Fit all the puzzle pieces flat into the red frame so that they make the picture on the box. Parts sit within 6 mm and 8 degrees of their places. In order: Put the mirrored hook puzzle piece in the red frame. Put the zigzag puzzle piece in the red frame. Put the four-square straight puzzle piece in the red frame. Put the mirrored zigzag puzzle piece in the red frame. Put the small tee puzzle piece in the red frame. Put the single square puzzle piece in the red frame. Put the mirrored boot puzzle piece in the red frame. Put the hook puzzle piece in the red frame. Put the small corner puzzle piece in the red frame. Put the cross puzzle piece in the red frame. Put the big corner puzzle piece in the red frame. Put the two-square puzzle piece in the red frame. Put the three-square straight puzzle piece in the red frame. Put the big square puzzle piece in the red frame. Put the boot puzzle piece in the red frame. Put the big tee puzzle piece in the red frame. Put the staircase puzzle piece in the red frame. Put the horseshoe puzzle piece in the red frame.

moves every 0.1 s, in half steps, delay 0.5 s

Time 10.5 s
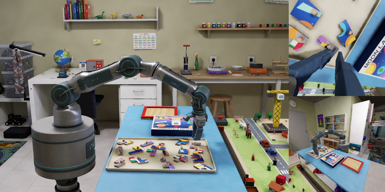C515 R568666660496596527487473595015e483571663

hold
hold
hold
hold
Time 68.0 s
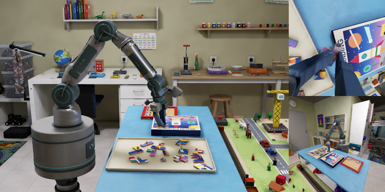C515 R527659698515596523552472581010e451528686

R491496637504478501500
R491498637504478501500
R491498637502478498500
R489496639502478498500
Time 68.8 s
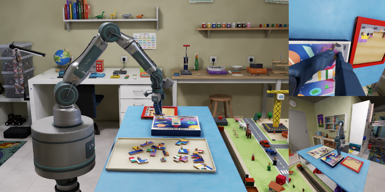C515 R522659754507596527525472593010e453534711

R491496637502478498500
R493498638502478498500
R492502635502478498500
R492508617504480501500
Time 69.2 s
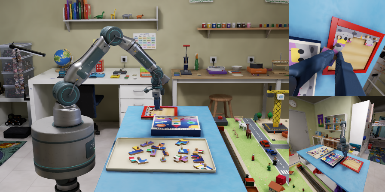C515 R520659782502596528510472596010e454541725

R492516596502482500500
R496524565502486498500
R498528540502490498500
R498528518
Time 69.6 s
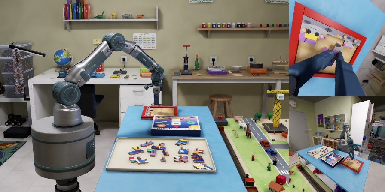C515 R518659810499596528495472596010e455552740

R499524506
R498516498
hold
hold
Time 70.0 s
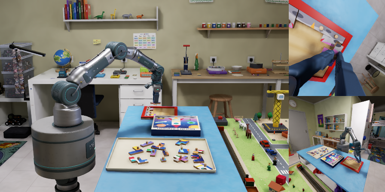C515 R517663828495596528484472594010e457564749

hold
hold
hold
R497496495
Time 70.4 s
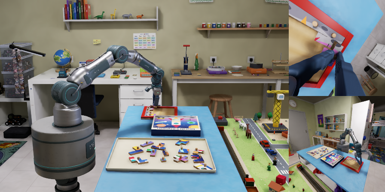C515 R517668829495596529482471594010e458567750

hold
R497496495
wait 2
R498500498506500499500
R498504498510500500500
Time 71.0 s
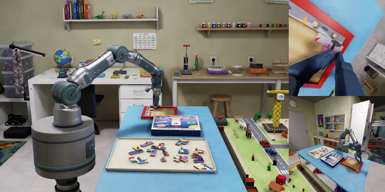C515 R517668829495596529483471594010e458566749

R498506498
R498508500
R496510501
R496508501
R496504499
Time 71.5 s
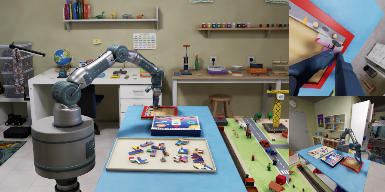C515 R517669828495595532483467593010e458565748

R498502500
hold
hold
R498498498500500500505
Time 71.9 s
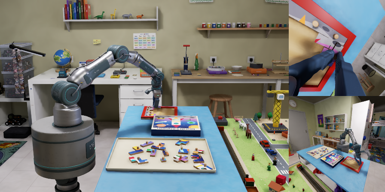C515 R517671829495594533483467593010e459566749

hold
hold
hold
hold
hold
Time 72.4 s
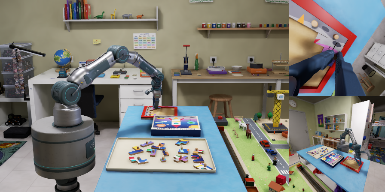C515 R517672829495594533483467593010e459567749

R496494499
R496490499
R498478500
R498468498
R499456487500502500500
R498452471500504500500
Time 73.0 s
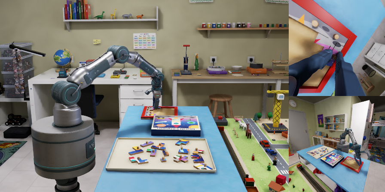C515 R517671829495594533483467593015e459567749

R500452443500508500500
R501460416500510500500
R503474390498512502500
R502486374498514502500
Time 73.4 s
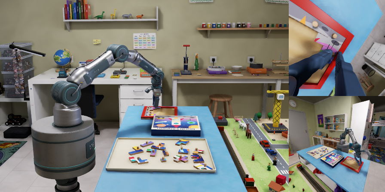C515 R516666828495594533483467593015e458564748

R502494364498514502500
R500496363498514502500
R500498363498514502500
R502498364498516502500
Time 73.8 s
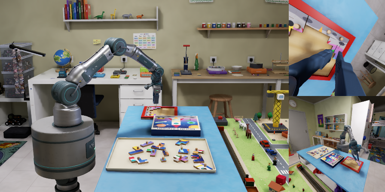C515 R517659813497594533489467594015e456551738

R502496364498514502500
R502496364496514499500
R502498364496514499500
R502498364498514502500
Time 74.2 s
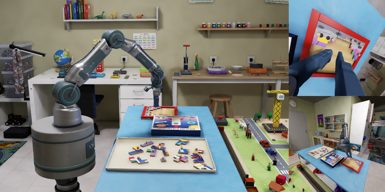C515 R518659786500594533499467594015e454540724

R502498365498514502500
R502498364498514502500
R504498364496514501500
R504498364496516501500
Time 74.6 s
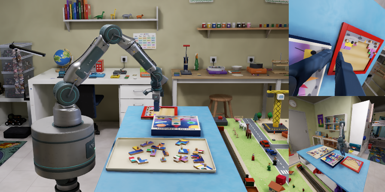C515 R519659759503595532509468594015e453533711

R504498366498516502500
R502498364498514500500
R505498362498514500500
R504498364498514502500
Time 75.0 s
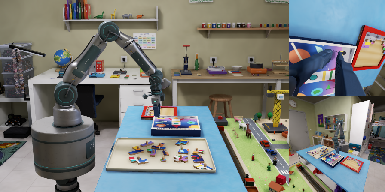C515 R521659731505595531519468593015e452530698

R504498364498514502500
R504498364496514501500
R504498364496516501500
R504500364496516499500
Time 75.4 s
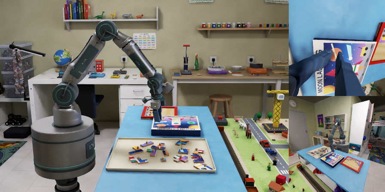C515 R522659708508595530527469591015e451529688

R504500364498514500500
R504498364498514500500
R506498364498514502500
R506500366496514501500
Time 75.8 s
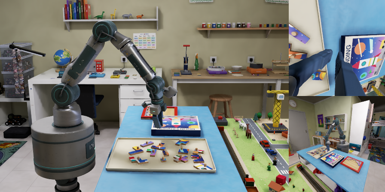C515 R523658677511595528538470588015e451529673

R506500366496514501500
R506500368496516499500
R504508376498516500500
R503518390498514500500
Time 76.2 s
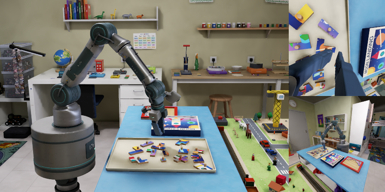C515 R524659650513595527546470583015e451533660

R501530416496512499500
R502534443496512499500
R500532471496510499500
R501524488498508500500
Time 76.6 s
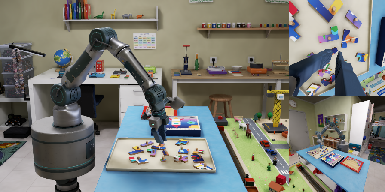C515 R525659623516596524555471578015e452539648

R498512498498504500500
hold
hold
hold
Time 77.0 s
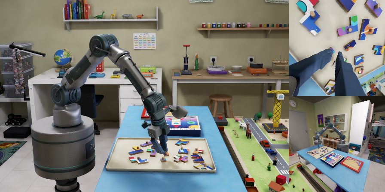C515 R526666609517596522561472574015e455545640

hold
hold
R501498506
hold
hold
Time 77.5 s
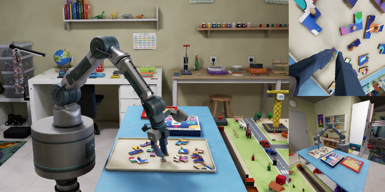C515 R526668609518596521562473573015e455546639

hold
R498502502
R497510503
R497516503
R498516502
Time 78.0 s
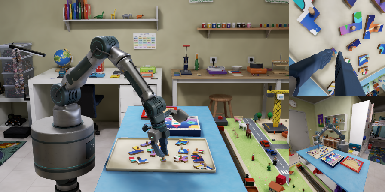C515 R526668609518596521562473573015e455546640

R498514502
R498510500
R498506502
R498502502
hold
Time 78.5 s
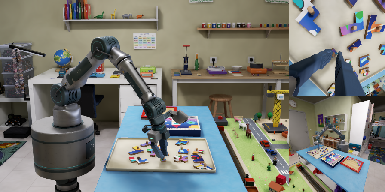C515 R526671609518596521562473573015e456547639

hold
hold
R498498502
R498498502500500502494
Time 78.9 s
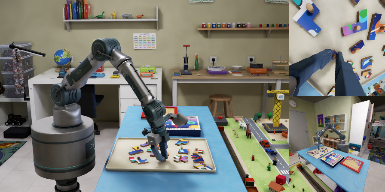C515 R526673609518596521562473573015e457548638

hold
R500498502500500500500
hold
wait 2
R498494502
